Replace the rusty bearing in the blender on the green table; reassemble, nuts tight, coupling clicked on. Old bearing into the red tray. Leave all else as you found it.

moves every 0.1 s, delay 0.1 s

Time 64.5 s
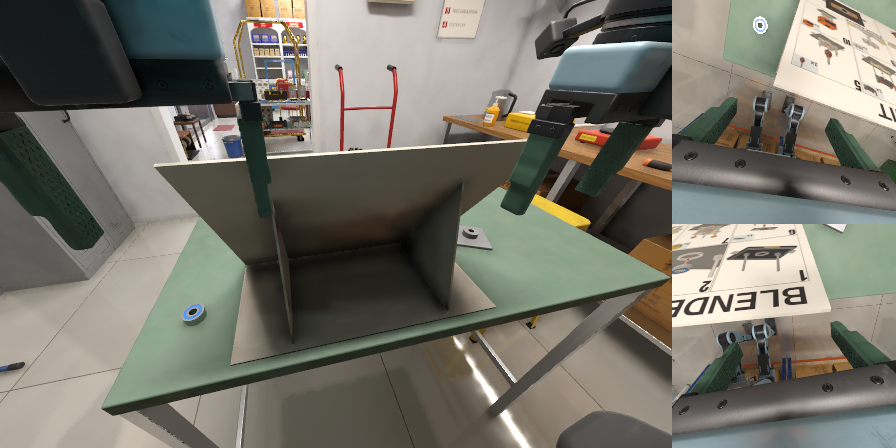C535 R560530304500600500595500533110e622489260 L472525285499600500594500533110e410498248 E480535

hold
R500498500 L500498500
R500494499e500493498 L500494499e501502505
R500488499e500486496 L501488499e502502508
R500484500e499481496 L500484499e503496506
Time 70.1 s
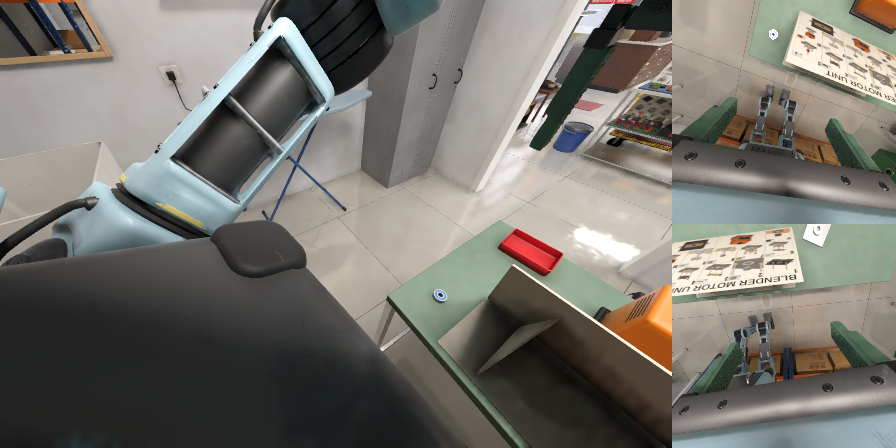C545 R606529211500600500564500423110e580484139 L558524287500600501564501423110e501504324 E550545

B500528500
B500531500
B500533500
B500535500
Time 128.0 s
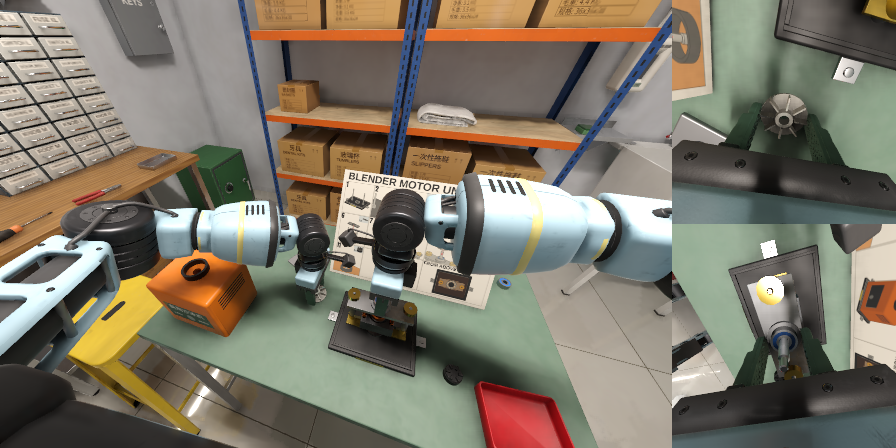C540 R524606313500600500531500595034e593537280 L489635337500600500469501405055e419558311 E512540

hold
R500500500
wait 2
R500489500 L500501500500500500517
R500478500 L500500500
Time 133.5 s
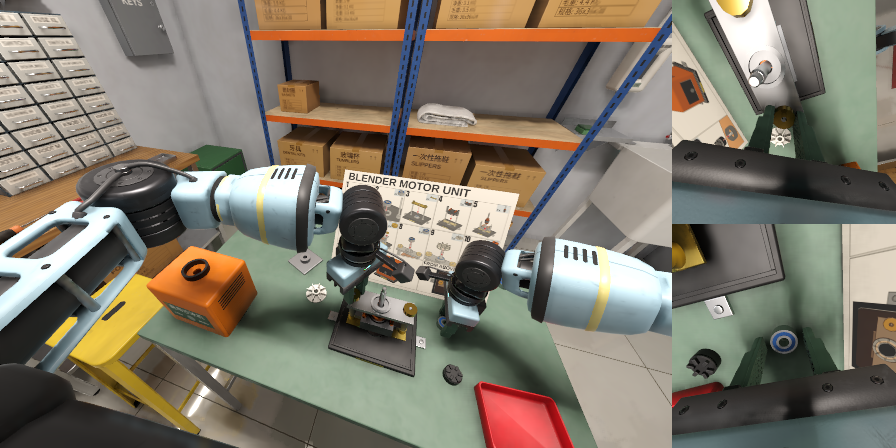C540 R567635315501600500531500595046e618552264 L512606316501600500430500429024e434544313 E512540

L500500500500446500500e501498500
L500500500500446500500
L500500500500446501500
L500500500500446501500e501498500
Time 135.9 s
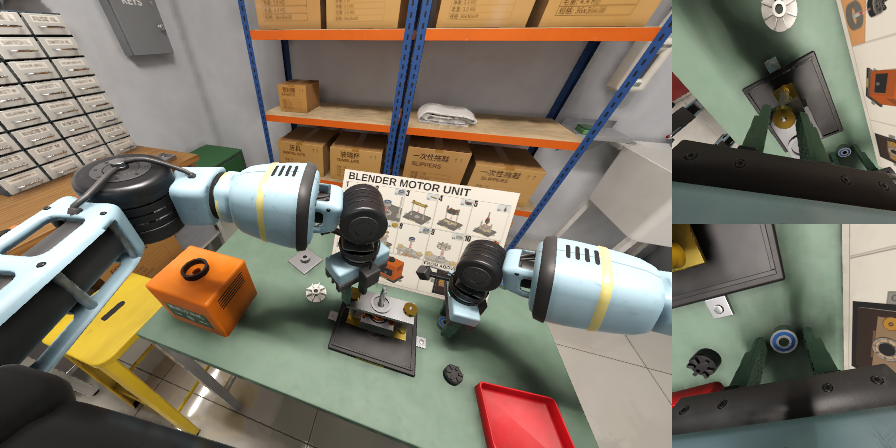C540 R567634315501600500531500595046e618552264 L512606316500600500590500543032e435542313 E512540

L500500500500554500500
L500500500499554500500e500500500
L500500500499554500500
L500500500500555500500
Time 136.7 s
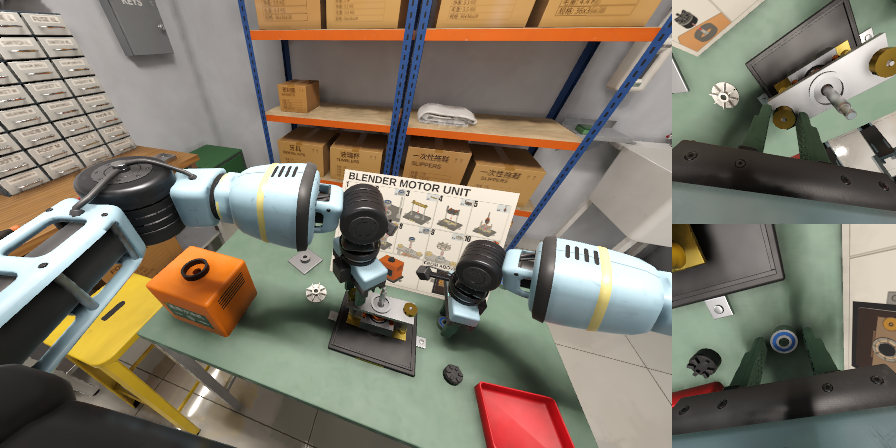C540 R567635315501600500531500595046e618552264 L512606316501600500536500407032e435543313 E512540

L500500500499554500500
L500500500500554500500
L500500500500554500500e499500500
L500500500500554499500
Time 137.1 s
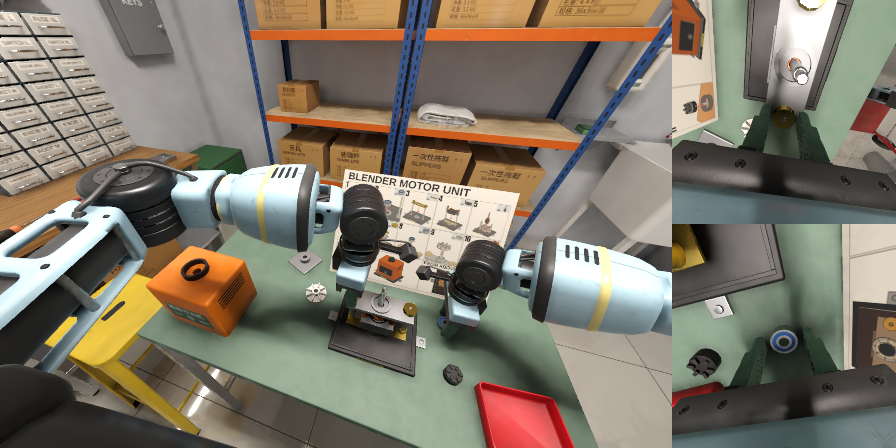C540 R567635315501600500531500595046e618552264 L512606316500600500456500410032e435543313 E512540

L500500500500553499500
L500500500500554500500e500500500
L500500501500554500500
L500500500500554500500e501499500
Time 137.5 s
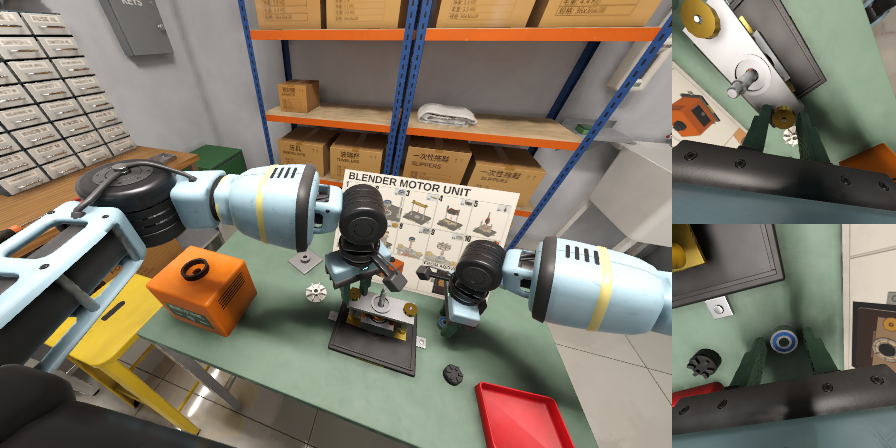C540 R567635315501600500531500595046e618552264 L512606316501600500404501471032e434544313 E512540

L500500500500554500500
L500499500500554500500
L500500500500554500500e500500500
L500500500500554500500
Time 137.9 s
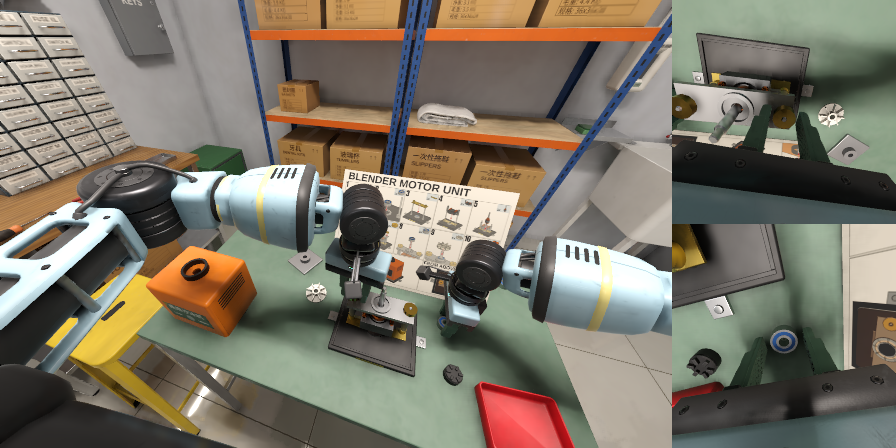C540 R567635315501600500531500595046e618552264 L512606316500600500414500550032e435544313 E512540

L500500500499554500500e500499500
L500501500499551500500
L500500500500532500500
L500500500500511500500
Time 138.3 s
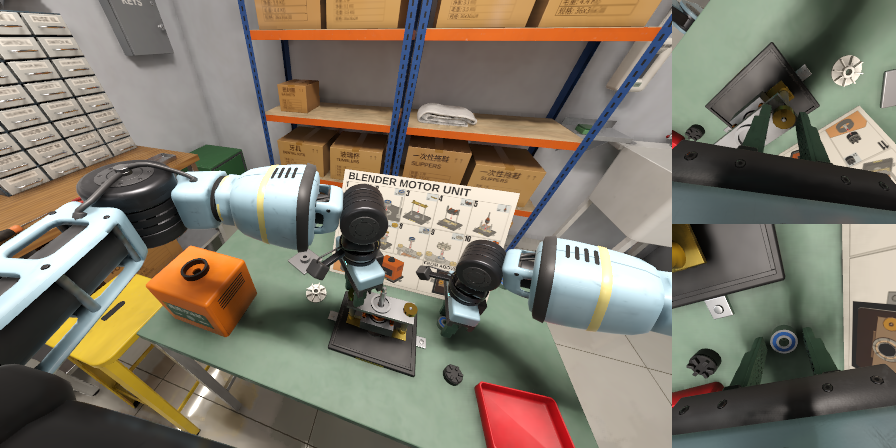C540 R567635315501600500531500595046e618552264 L512606316500600500471500596032e435544313 E512540

hold
hold
L500500500500477500482
L500500500500454500500e499498500
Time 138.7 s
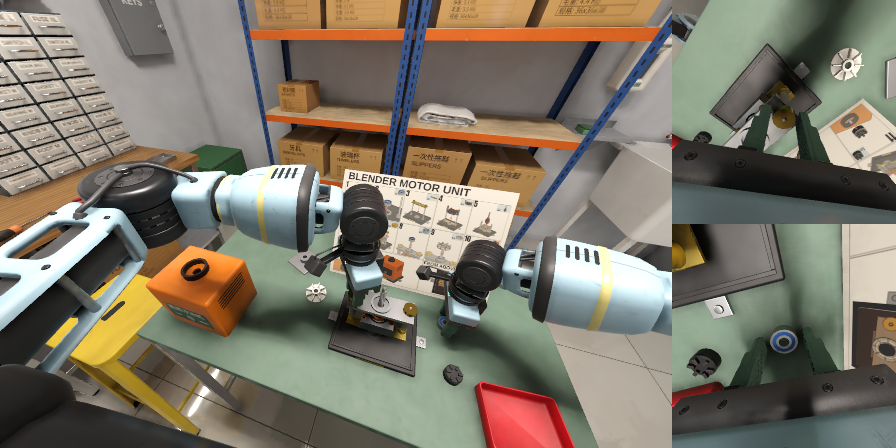C540 R567635315501600500531500595046e618552264 L512606316500600500471500596032e435544313 E512540

L500500500500446500500
L500500500501446500500
L500500500501446500500e500498500
L500500500500446500500
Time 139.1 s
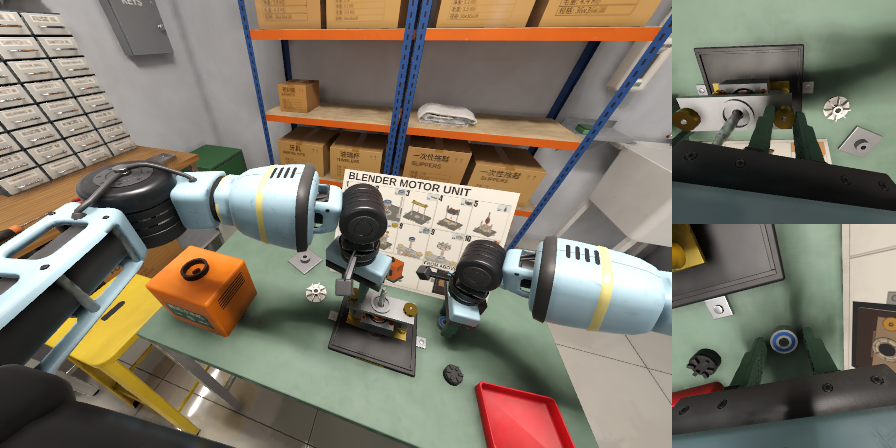C540 R567634315501600500531500595046e618552264 L512606316501600500411501545024e434544313 E512540

L500500500500446501500
L500500500500445501500e501498500
L500500500500445501500
L500500500500446501500
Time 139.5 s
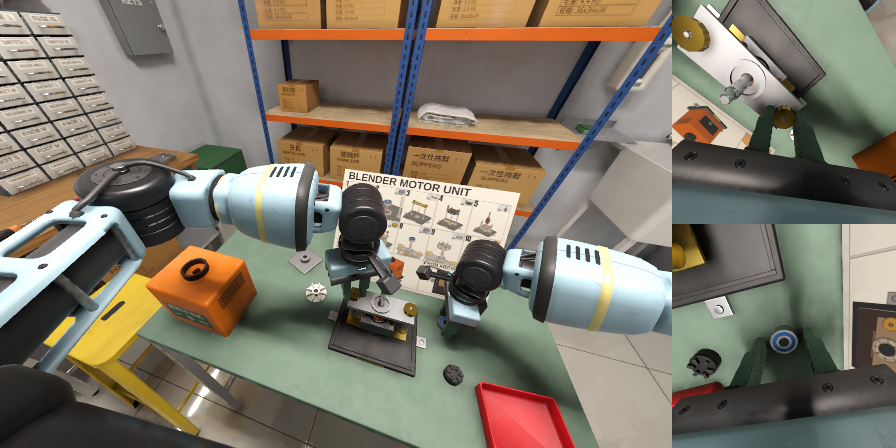C540 R567634315501600500531500595046e618552264 L512606316501600500406501465024e434543313 E512540

L500500500500446501500e502498500
L500500500500446501500
L500500500500446501500
L500500500500446501500e502498500
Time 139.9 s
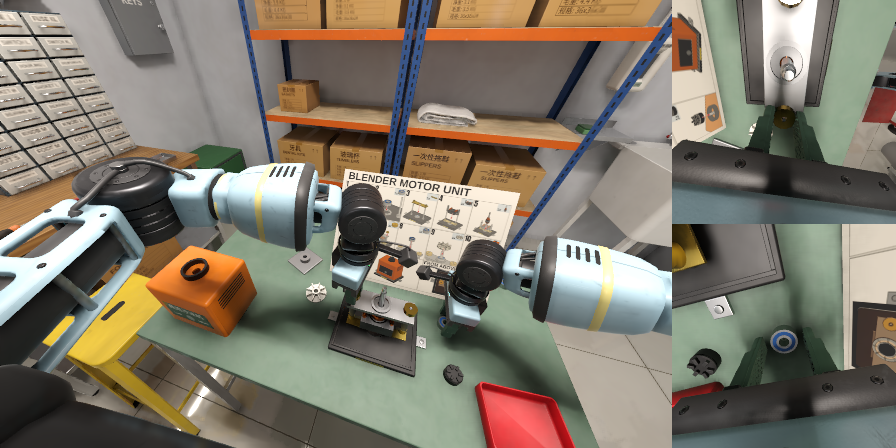C540 R567634315501600500531500595046e618552264 L512606316501600500462500408024e434543313 E512540

L500500500500446501500
L500500500500446501500
L500500500500446501500e502497500
L500500500500446500500
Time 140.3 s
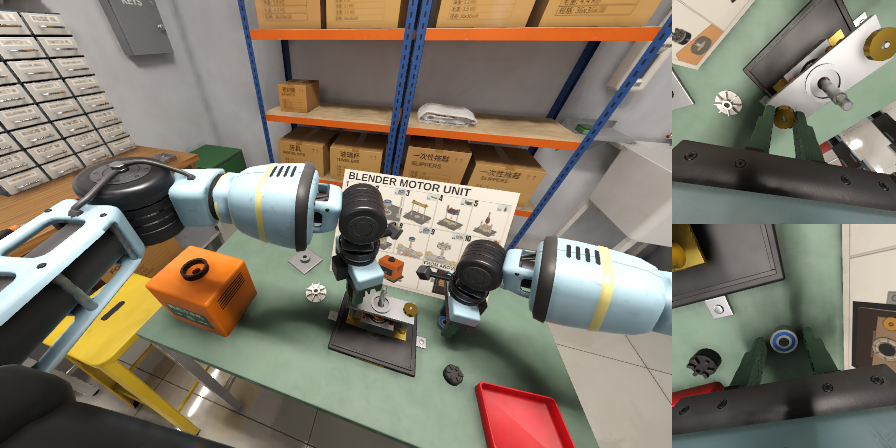C540 R567634315501600500531500595046e618552264 L512606316501600500542500409024e434543313 E512540

L500500500500446500500
L500500500500445501500e501499500
L500500500500446501500
L500500500500446500500e501498500
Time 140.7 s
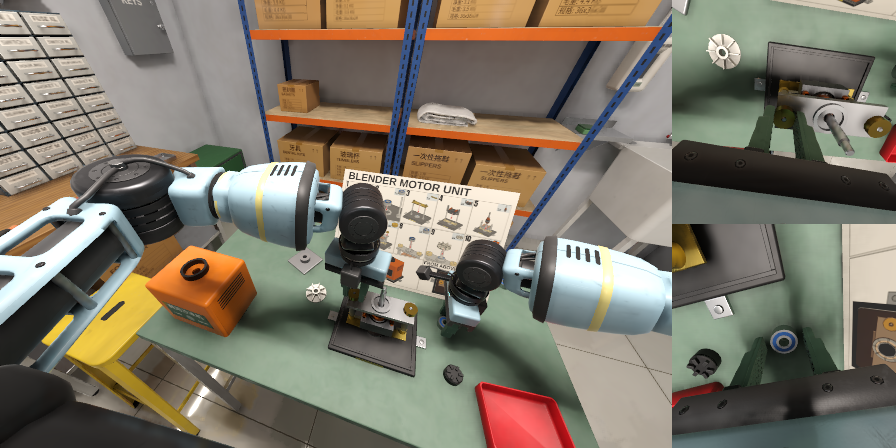C540 R567634315501600500531500595046e618552264 L512605316501600500598499479024e434542313 E512540

L500500500500446501500
L500500500500446501500
L500500500501446501500e501495499
L500500500501445501500
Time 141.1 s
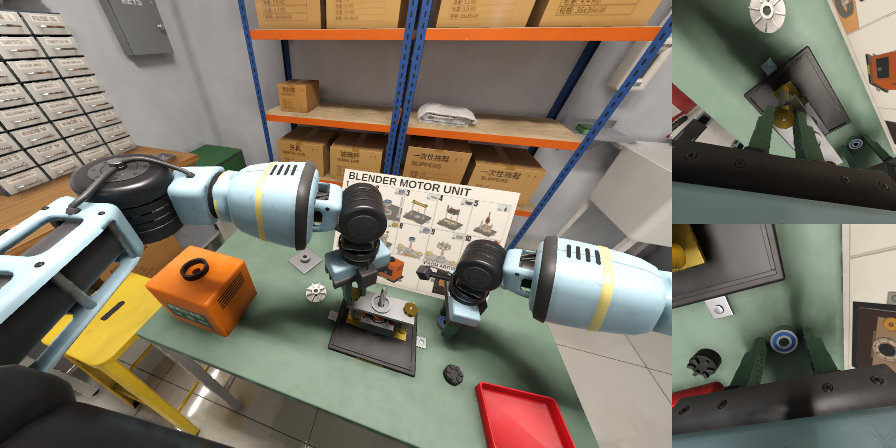C540 R567634315501600500531500595046e618552264 L512605316501600500588499548024e434542313 E512540

L500500500500445501500
L500500500500450500500
L500500500500469500500e501496500
L500500500500492500510
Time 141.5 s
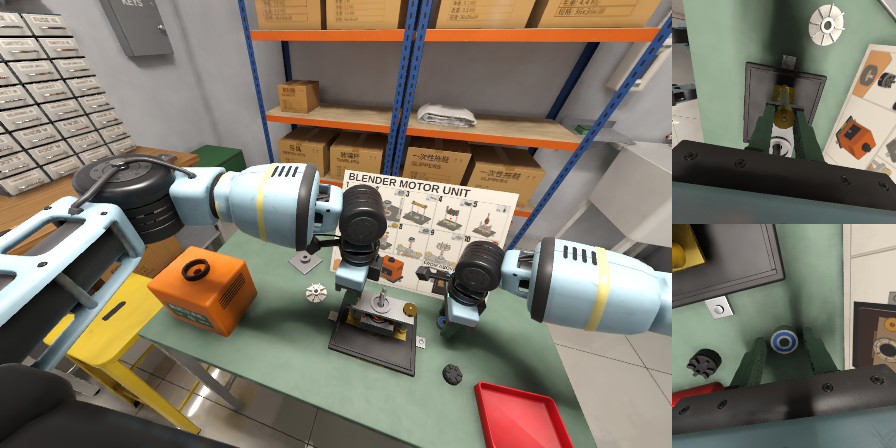C540 R567635315501600500531500595046e618553264 L512606316501600500530500595024e435542313 E512540

L500500500500521500508
L500500500500544500500
L500500500500553500500
L500500500500554500500e501500500
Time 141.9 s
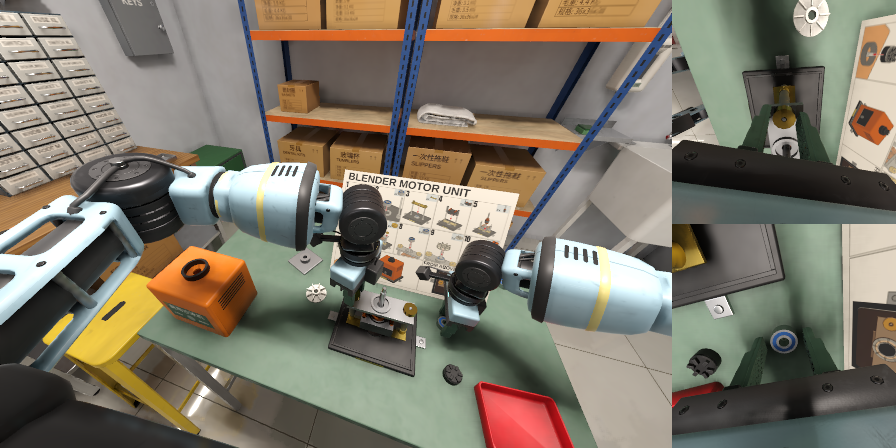C540 R567635315501600500531500595046e618552264 L512606316501600500565500576032e435542313 E512540

L500500500500554500500
L500500500500554500500
L500500500499554500500e500501500
L500500500499554500500
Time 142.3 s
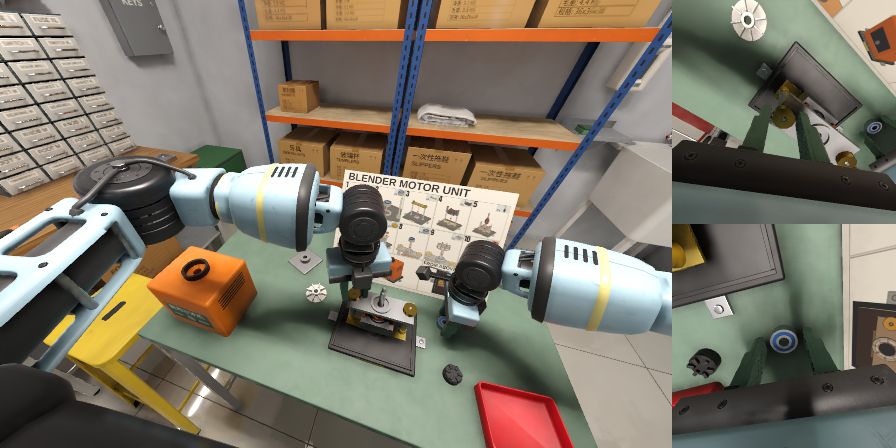C540 R567635315501600500531500595046e618552264 L512606316501600500600499504032e435542313 E512540

L500500500500554500500
L500500500500554500500e500500500
L500500500500554500500
L500500500500555500500
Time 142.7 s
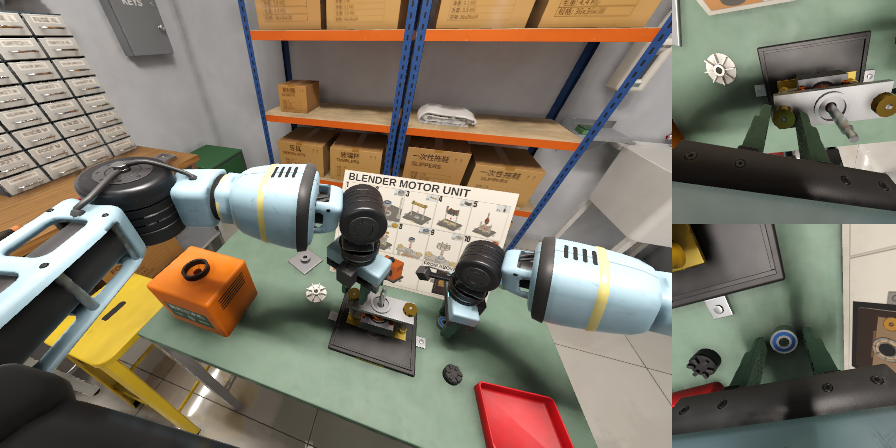C540 R567635315501600500531500595046e618552264 L512606316501600500571500429032e435543313 E512540

L500501500500554500500e500500500
L500500500500554500500
L500499500500554500500
L500500500499554500500e500500500
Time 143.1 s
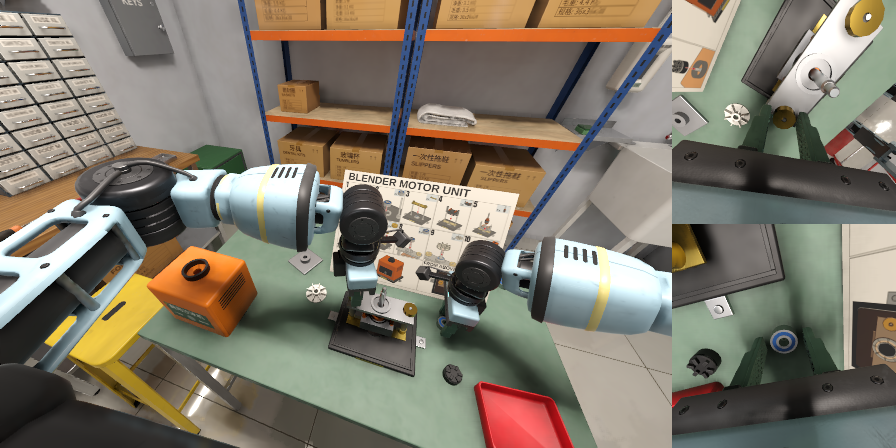C540 R567635315501600500531500595046e618552264 L512606316500600500496500400032e435543313 E512540

L500500500500554500500
L500500500500555500500
L500500500500554500500e500500500
L500500500500554500500
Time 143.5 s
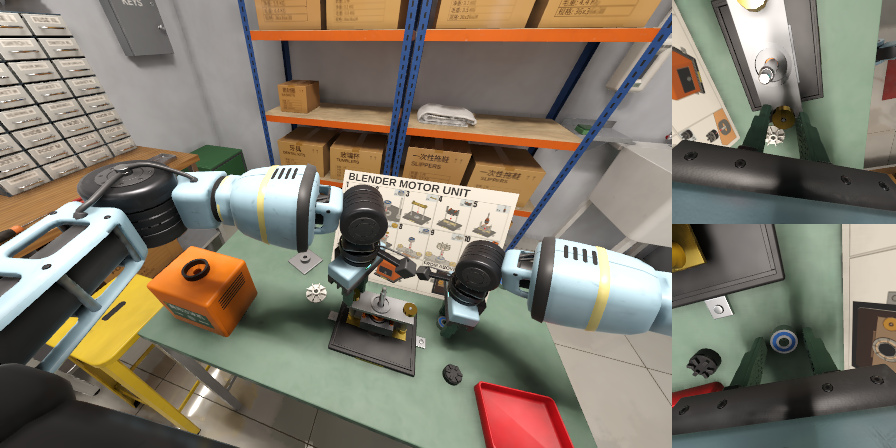C540 R567635315501600500531500595046e618552264 L512606316500600500424500435032e435544313 E512540

L500500500500554500500
L500500500499554500500e500500500
L500500500499554500500
L500500500500554499500
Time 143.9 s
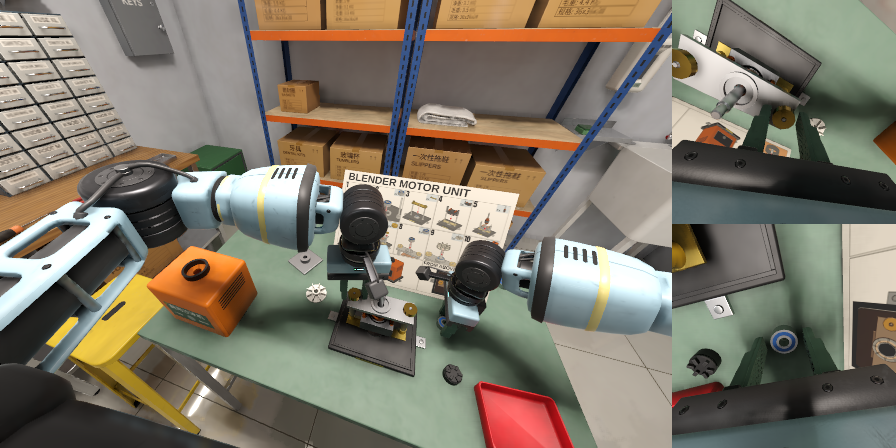C540 R567635315501600500531500595046e618552264 L512606316500600500401500511032e435544313 E512540

L500500500500554499500e499500500
L500500500500554500500
L500500500500554500500
L500500500499550500500e500500500
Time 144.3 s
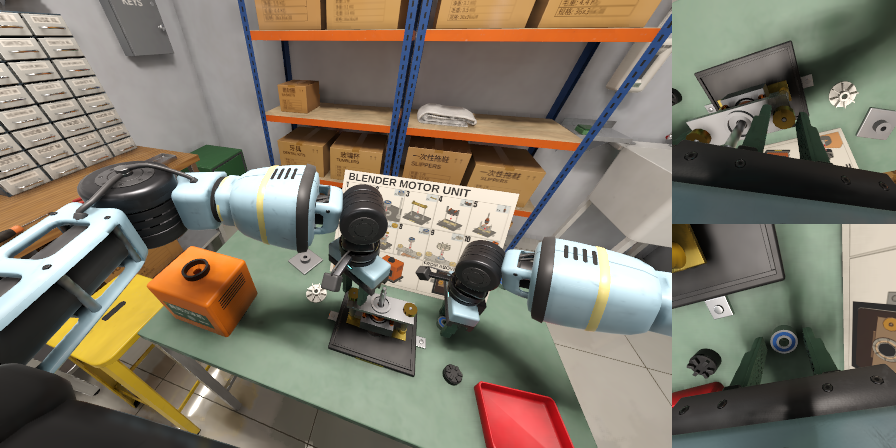C540 R567635315501600500531500595046e618552264 L512606316500600500440500580032e435544313 E512540

L500500500499531500500
L500500500500511500500
hold
hold
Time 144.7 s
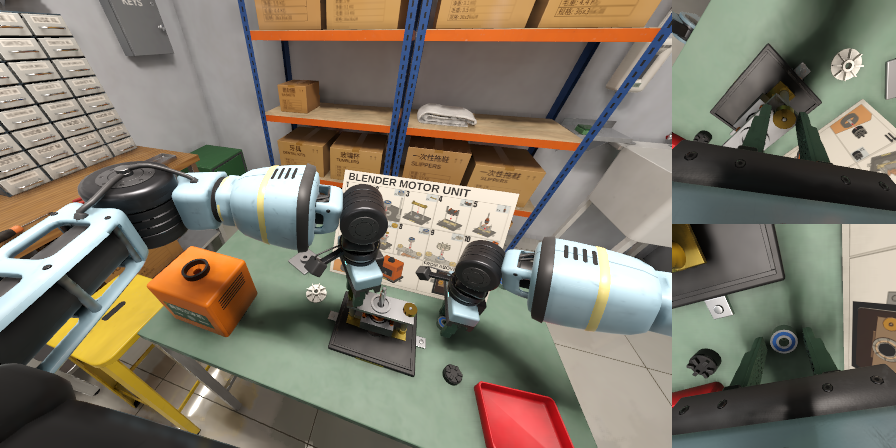C540 R567635315501600500531500595046e618552264 L512606316500600500475500597032e435544313 E512540

L500500500500477500482
L500500500500454500500
L500500500501446500500e499498500
L500500500501446500500
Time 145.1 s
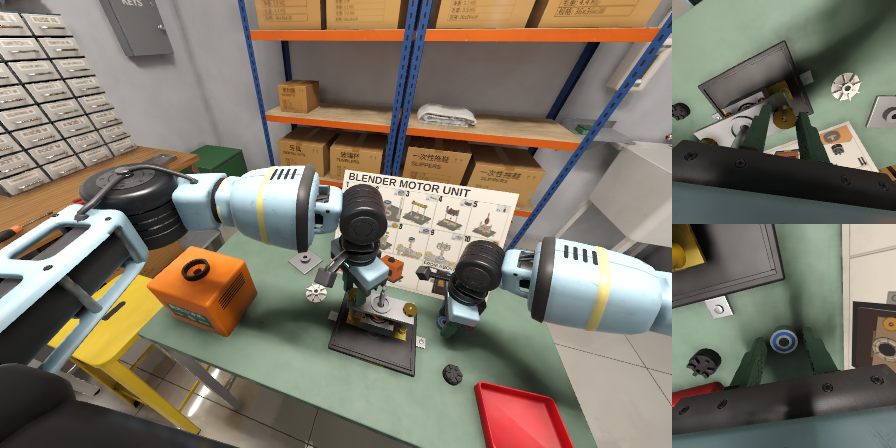C540 R567635315501600500531500595046e618552264 L512606316501600500436501577032e434545313 E512540

L500500500500446500500e501497500
L500500500500446500500
L500499500500446500500
L500499500500446500500e501499500
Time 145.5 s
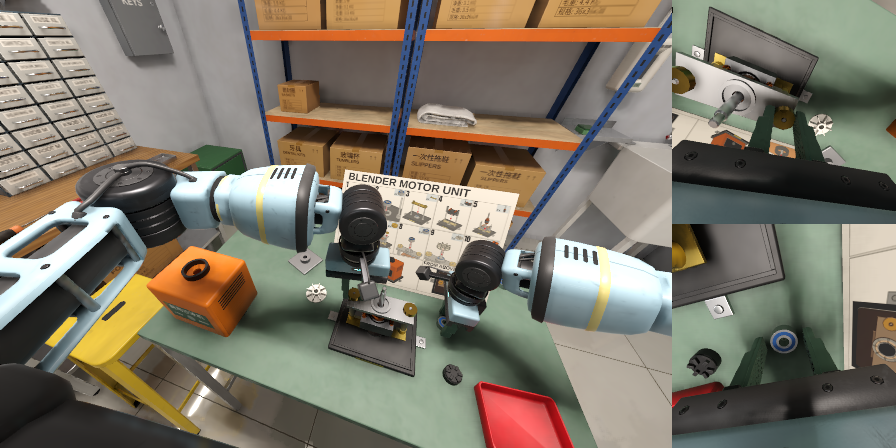C540 R567635315501600500531500595046e618552264 L512606316501600500400501505024e434544313 E512540

L500500500500446501500
L500500500500446501500
L500500500500446501500e501497500
L500500500500446501500
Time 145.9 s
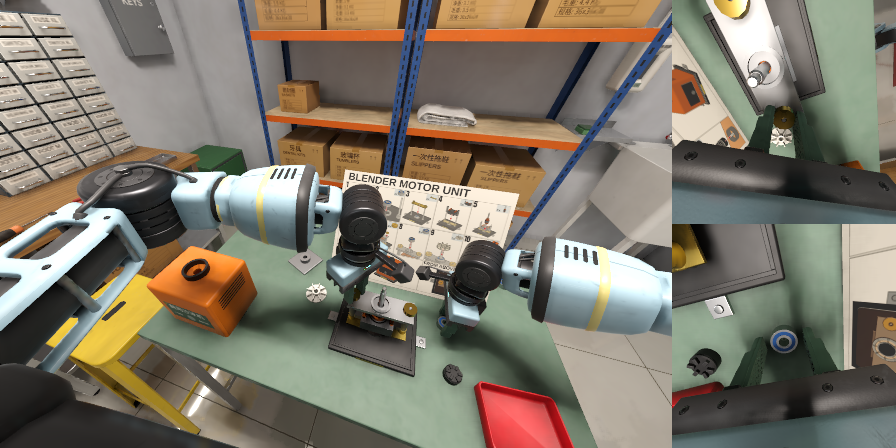C540 R567635315501600500531500595046e618552264 L512606316501600500428500430024e434544313 E512540

L500500500500446501500
L500499500500445501500e501498500
L500499500500446501500
L500500500500446501500
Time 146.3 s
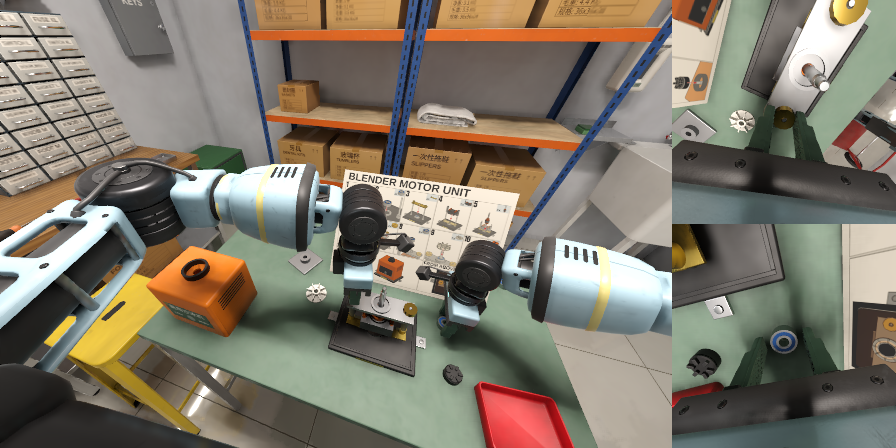C540 R567635315501600500531500595046e618552264 L512606316501600500502500400024e434543313 E512540

L500499500500446501500e501497500
L500499500500446500500
L500499500500446501500
L500499500500446501500e501497500
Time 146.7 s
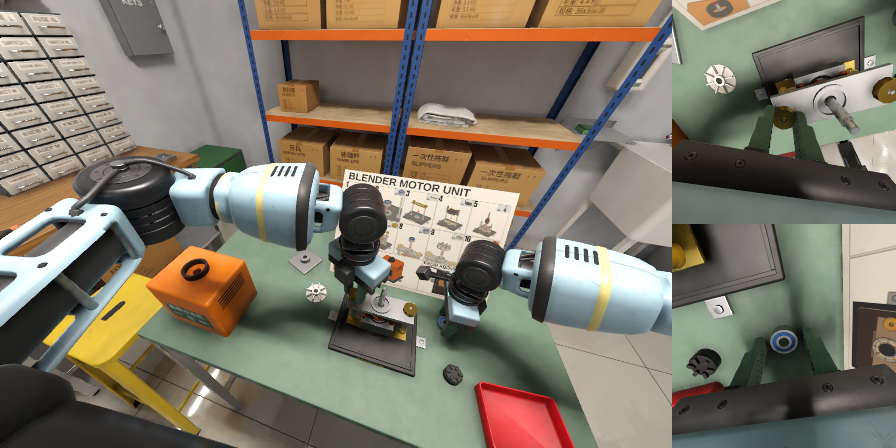C540 R567635315501600500531500595046e618552264 L512606316501600500575499434024e434543313 E512540

L500499500501446500500
L500499499501446501500
L500499499500445501500e501498500
L500499499500446500500
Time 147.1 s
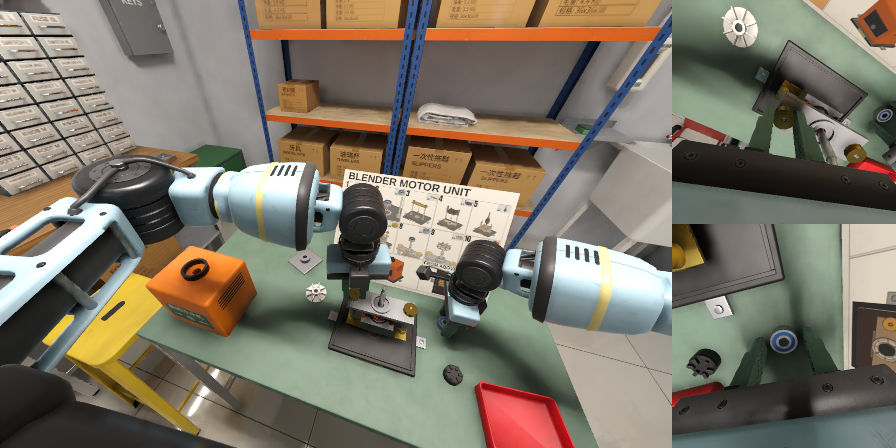C540 R567635315501600500531500595046e618552264 L512606316501600500600499510024e435542313 E512540

L500499500500446500500e501497500
L500499500500446501500
L501499500500446501500
L501499500500449500500e501497500
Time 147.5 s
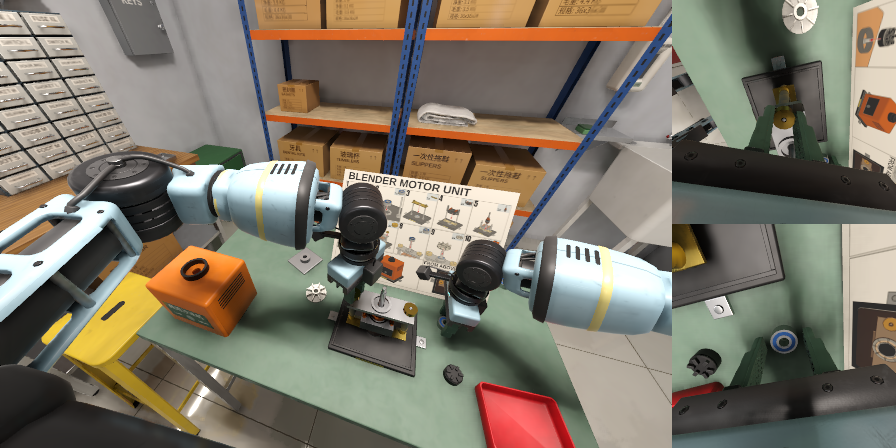C540 R567634315501600500531500595046e618552264 L512605316501600500561500580024e435541313 E512540

L501499500500469500500
L501500500500493500510
L501500500500521500508
L500500500500543500500e501501500
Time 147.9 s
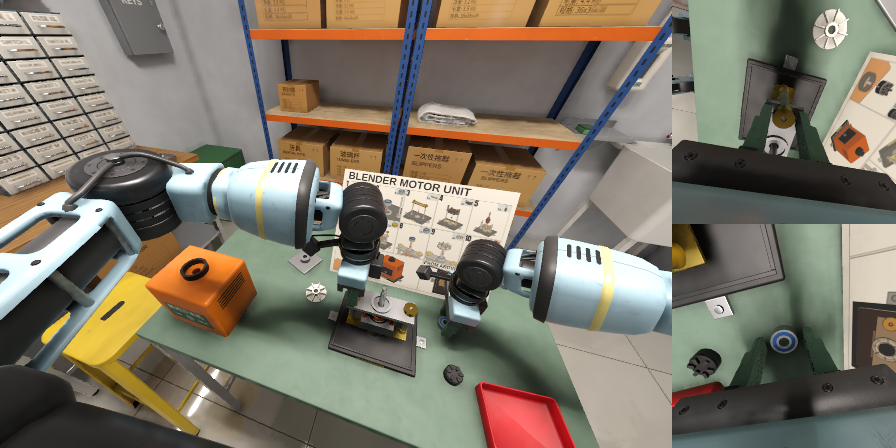C540 R567634315501600500531500595046e618552263 L512605316501600500533500595034e435540313 E512540

L499500500500553500500
L499500500500554500500
L500501500500554500500e501501500
L500500500500554500500
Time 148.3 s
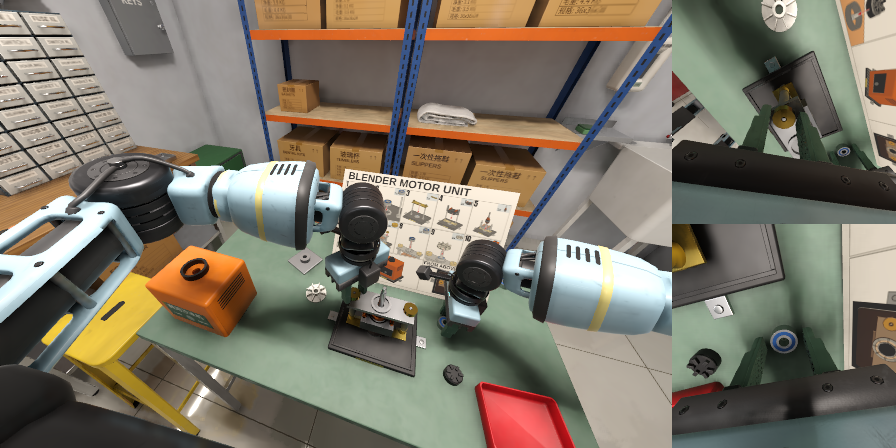C540 R567634315501600500531500595046e618552264 L512605316501600500590499544032e435542313 E512540

L500499500500554500500
L500500500499554500500e500500500
L500500500499554500500
L500500500500554500500
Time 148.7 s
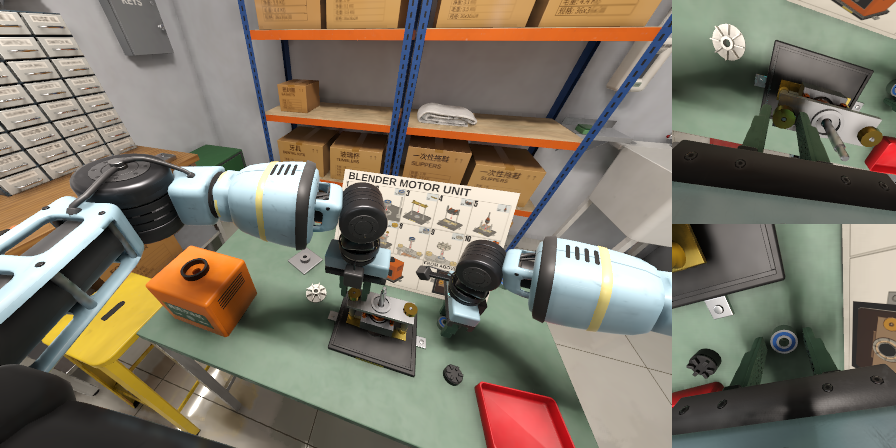C540 R567634315501600500531500595046e618552264 L512605316501600500593499464032e435542313 E512540

L500501500500554500500e500500500
L500500500500554500500
L500500500500554500500
L500500500500554500500e500501500
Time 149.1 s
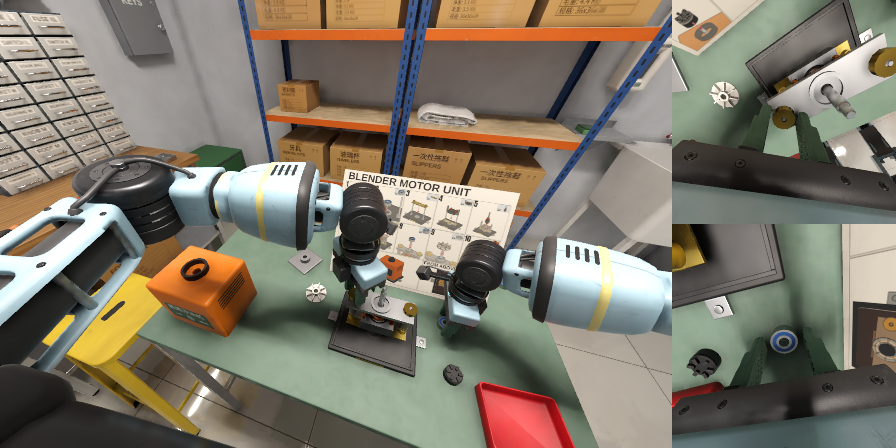C540 R567634315501600500531500595046e618552264 L512605316501600500536500407032e435542313 E512540

L500500500500554500500
L500500500500555500500
L500500499499554500500e500500500
L500500500500554500500
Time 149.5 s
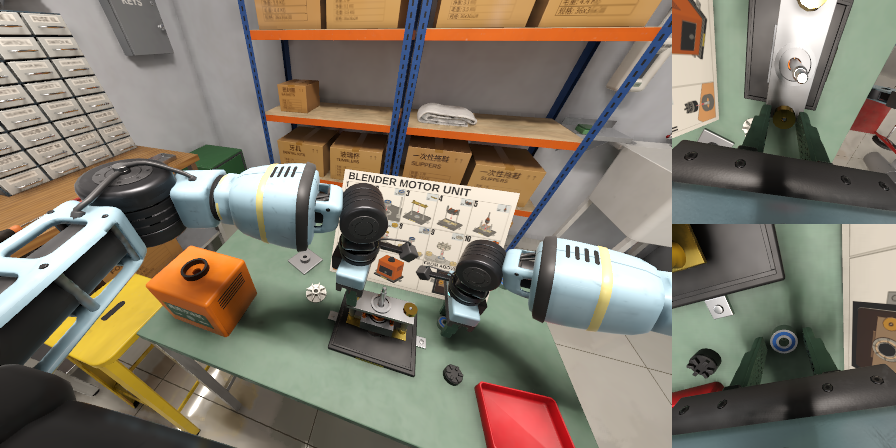C540 R567634315501600500531500595046e618552264 L512605316500600500457500410032e434543313 E512540

L500500500500554500500
L500500500499553500500e500500500
L500500500500554500500
L500500500500554499500
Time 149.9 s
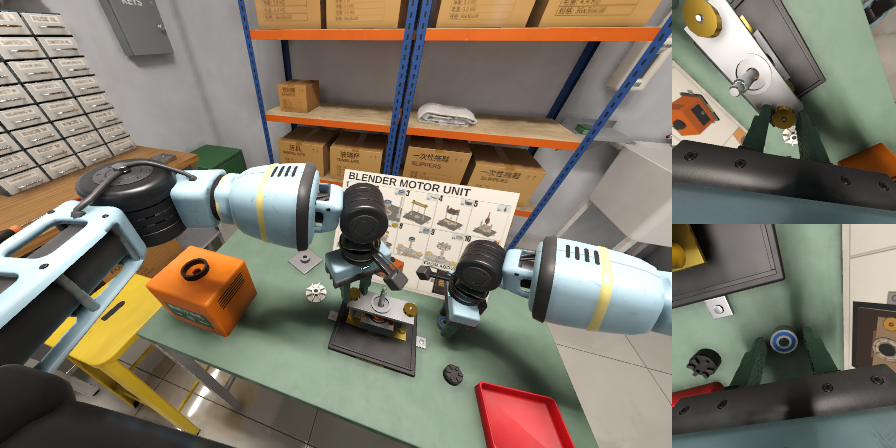C540 R567635315501600500531500595046e618552264 L512605316500600500402500480032e435543313 E512540

L500500500499554499500e499500500
L500500501500554500500
L500500500500554500500
L500500499500554500500e500500500
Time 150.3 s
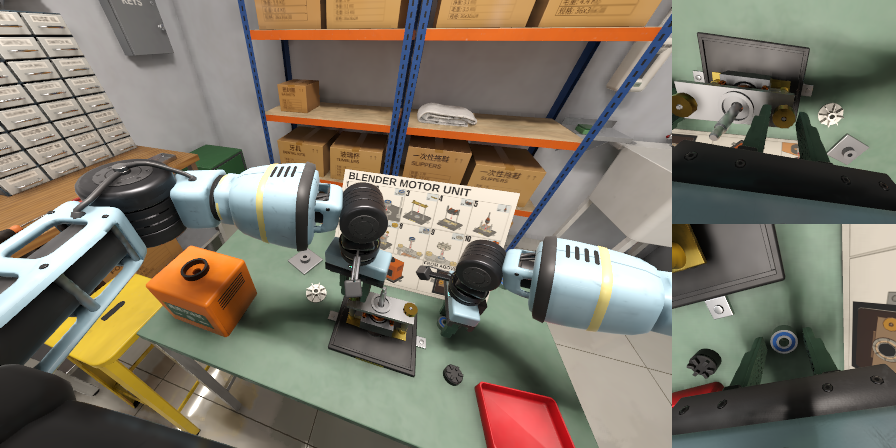C540 R567634315501600500531500595046e618552264 L512605316500600500413500550032e434544313 E512540

L500500500500554500500
L500500500500551500500
L500500500500531500500e500499500
L500500500500511500500
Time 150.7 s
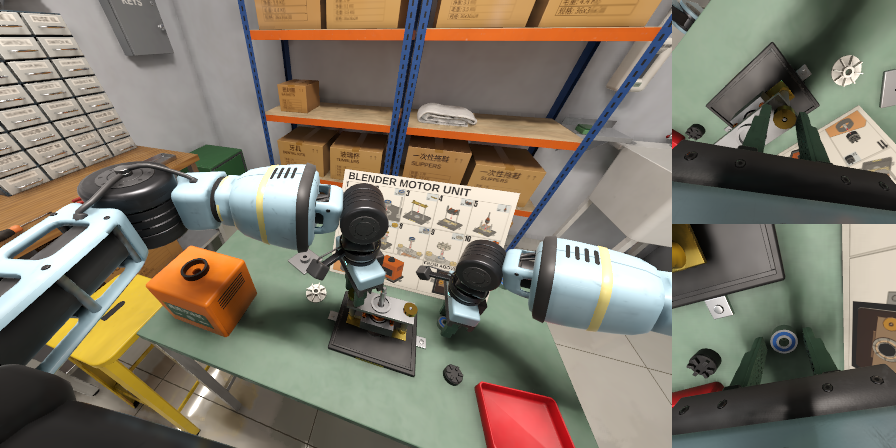C540 R567634315501600500531500595046e618552264 L512605316500600500471500596032e435544313 E512540

hold
hold
L500500501500476500482
L500500500500454500500
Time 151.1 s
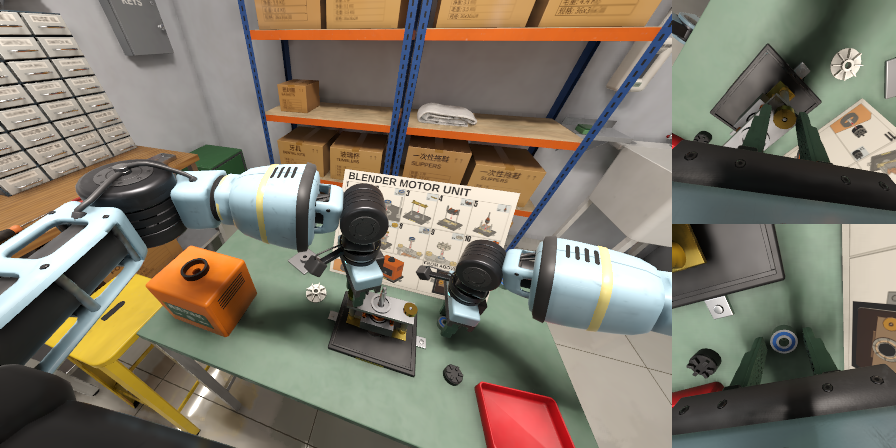C540 R567634315501600500531500595046e618552264 L512605316500600500471500596032e435544313 E512540

L500500500500447500500e500498500
L500500500500446500500
L500500500500445500500
L500500499500445500500e500498500
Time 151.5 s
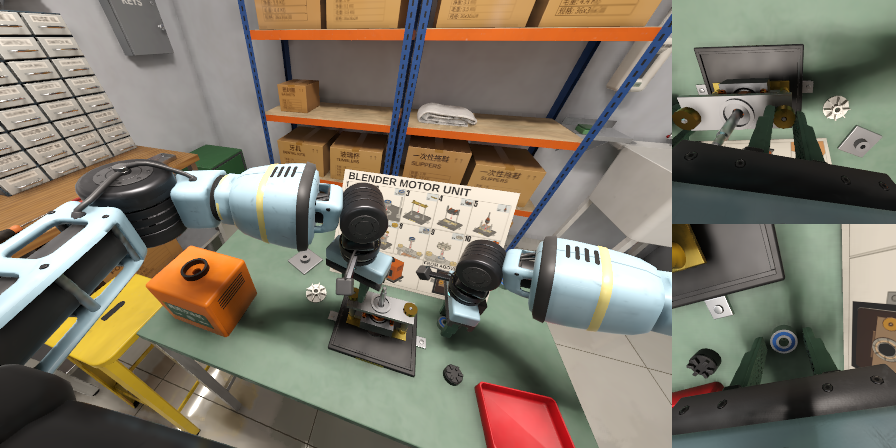C540 R567634315501600500531500595046e618552264 L512605316500600500411501545024e435544313 E512540

L500500499501446500500
L500500499501446500500
L500500499500446500500e501499500
L500500499500447500500
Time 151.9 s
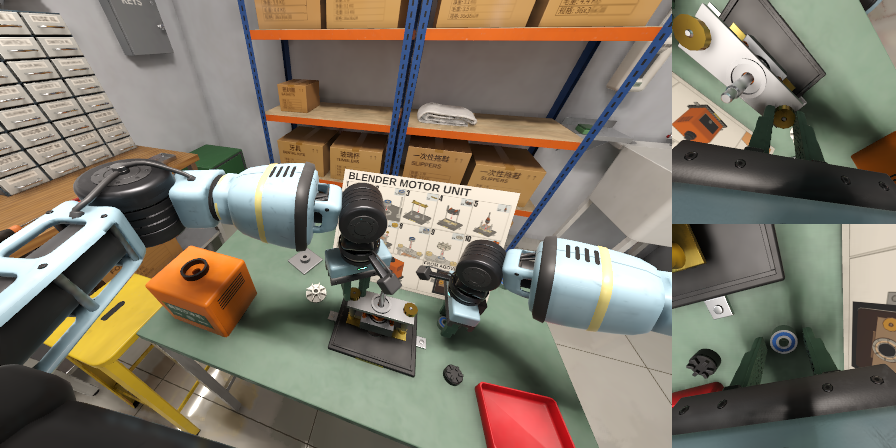C540 R567634315501600500531500595046e618552264 L512605316501600500406501465024e434543313 E512540

L500500499500446501500
L500500500500446501500e502498500
L501500500500446500500
L501500500500445500500
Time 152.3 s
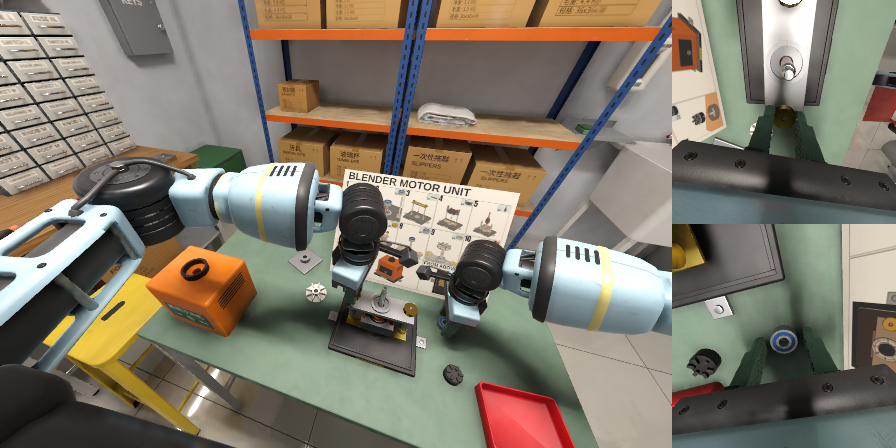C540 R567634315501600500531500595046e618552264 L512605316501600500462500408024e434543313 E512540

L501500500500446500500e501498500
L501500500500446500500
L501500500500446500500
L501500500500446500500e501499500
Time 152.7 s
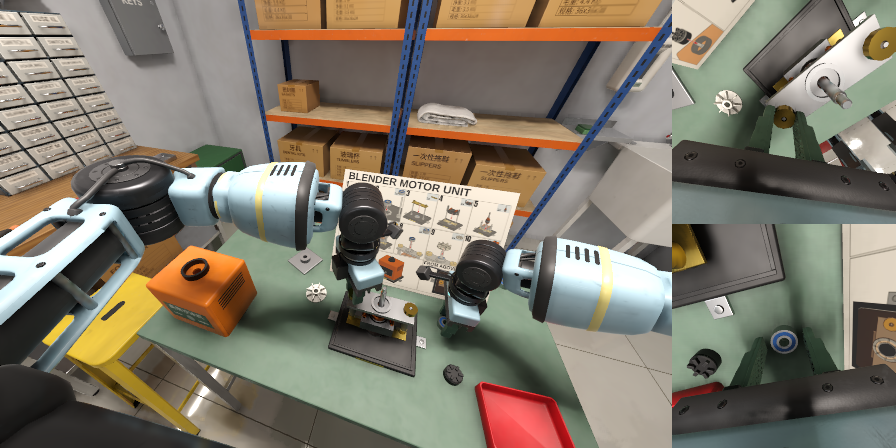C540 R567634315501600500531500595046e618552264 L512605316501600500542500409024e434542313 E512540

L501500500500446501500
L501500500500445501500
L500500500500446500500e501498500
L500500500501446500500
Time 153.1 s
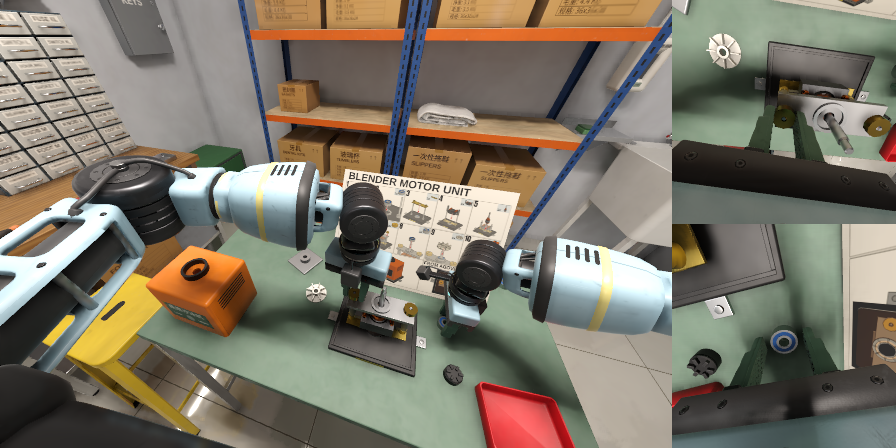C540 R567634315501600500531500595046e618552264 L512605316501600499595499469024e435542313 E512540

L500500500501446501500
L500500501500446500500e501497500
L500500501500446500500
L500500500500446501500
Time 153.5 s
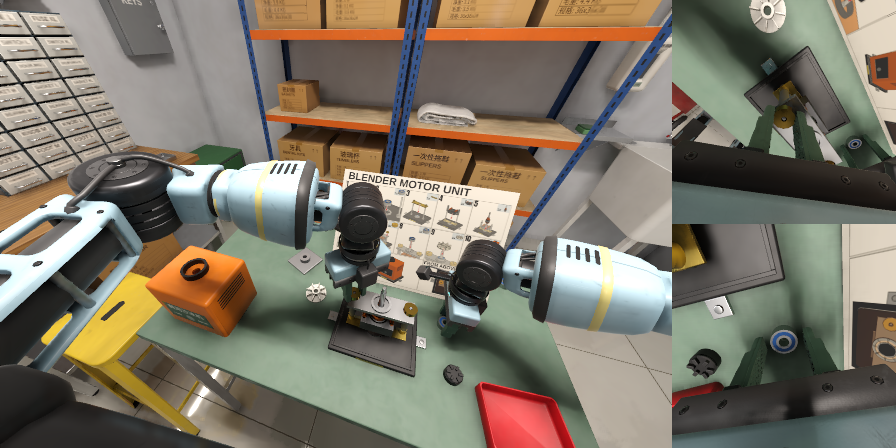C540 R567634315501600500531500595046e618552264 L512605316501600500588499548024e434541313 E512540

L500500500500445501500e501496499
L500500500500450501500
L500500500500469501500
L500500500500492501510
